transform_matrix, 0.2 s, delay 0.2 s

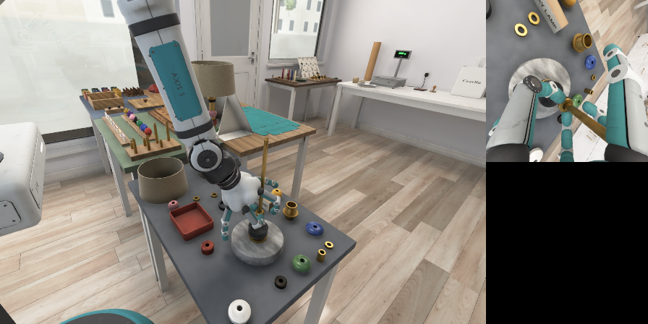R 587 -152 115, 56 -16 -81, -2 -98 18, 31, tips 0 -17 131, 89 -29 145, 21 28 141, -11 15 132, -110 -36 130. Base. Camera 257 -503 528, 52 71 -48, 81 -58 4
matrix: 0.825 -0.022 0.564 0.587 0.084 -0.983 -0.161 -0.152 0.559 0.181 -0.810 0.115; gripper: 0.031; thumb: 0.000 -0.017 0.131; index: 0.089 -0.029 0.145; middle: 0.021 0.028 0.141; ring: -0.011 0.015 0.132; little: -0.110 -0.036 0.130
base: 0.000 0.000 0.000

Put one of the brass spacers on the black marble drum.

matrix: 0.824 -0.023 0.566 0.587 0.084 -0.983 -0.162 -0.151 0.560 0.181 -0.808 0.077; gripper: 0.017; thumb: 0.000 -0.015 0.130; middle: 0.021 0.029 0.140; ring: -0.009 0.010 0.129; little: -0.111 -0.036 0.129
